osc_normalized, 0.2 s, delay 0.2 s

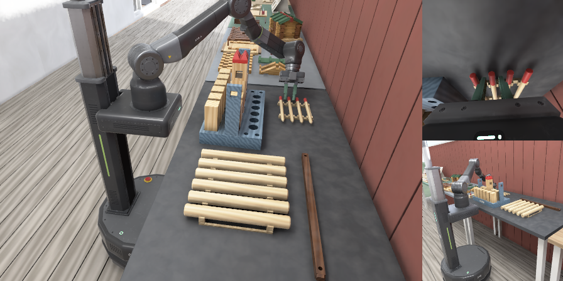R 661 232 845, 0 -50 -86, 100 1 0, 27. Base. Camera 487 -1086 1454, -12 82 -56, 99 15 1

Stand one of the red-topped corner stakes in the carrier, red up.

[-0.002, 0.003, -0.002, 0.000, 0.000, 0.000, 0.51, 0.000, 0.000, 0.000]
